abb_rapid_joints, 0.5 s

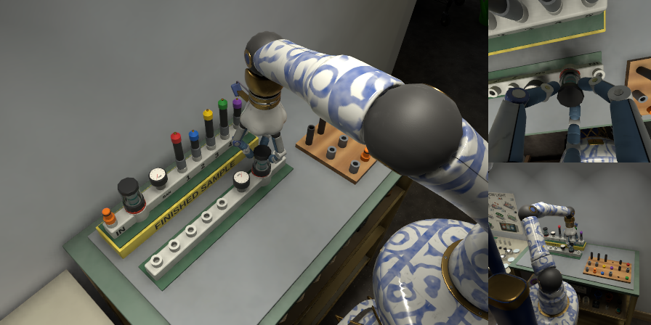R joints -57 47 -64 96 46 67 105, 530 116 111, 1 0 -100, -57 -82 -1, 36, tips 0 -25 146, 26 8 146, -17 20 146. Torso joints 525. Base. Camera 123 524 770, 48 -42 -77, -66 -75 -1
MoveAbsJ [-56.5,47.0,-64.5,95.9,45.9,67.1,104.7], vmax, fine, tool0;
g_MoveTo 36.0;
Set_thumb [0.0,-24.7,146.5];
Set_index [25.5,8.0,146.5];
Set_middle [-17.1,20.2,146.1];
Set_torso [525.0];
Set_base [0.0,0.0,0.0];

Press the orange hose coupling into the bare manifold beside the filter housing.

MoveAbsJ [-56.9,46.6,-65.4,95.6,45.5,68.1,105.0], vmax, fine, tool0;
g_MoveTo 53.0;
Set_thumb [0.0,-34.4,146.3];
Set_index [30.3,16.6,146.7];
Set_middle [-28.6,18.5,146.3];
Set_torso [526.1];
